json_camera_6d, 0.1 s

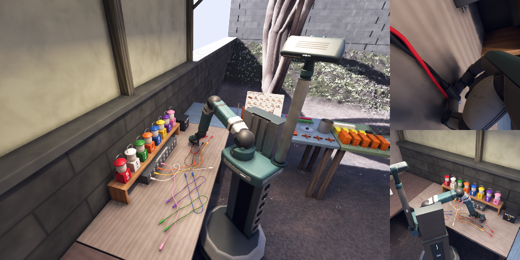R -4 127 1742, 22 56 80, -87 -26 42, 2, tips 17 34 106, 18 58 108, 7 44 67. Base. Camera 1752, 2 -86 -51
{"arm": {"position": [-0.004, 0.127, 1.742], "rotation": [-0.446, 0.786, -0.429, -0.867, -0.261, 0.424], "gripper": 0.002, "thumb": [0.017, 0.034, 0.106], "index": [0.018, 0.058, 0.108], "middle": [0.007, 0.044, 0.067]}, "base": [0.000, 0.000, 0.000]}

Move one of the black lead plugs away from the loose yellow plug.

{"arm": {"position": [-0.004, 0.122, 1.739], "rotation": [-0.445, 0.786, -0.429, -0.868, -0.261, 0.423], "gripper": 0.000, "thumb": [0.018, 0.037, 0.105], "index": [0.019, 0.054, 0.107], "middle": [0.007, 0.044, 0.066]}, "base": [0.000, 0.000, 0.000]}
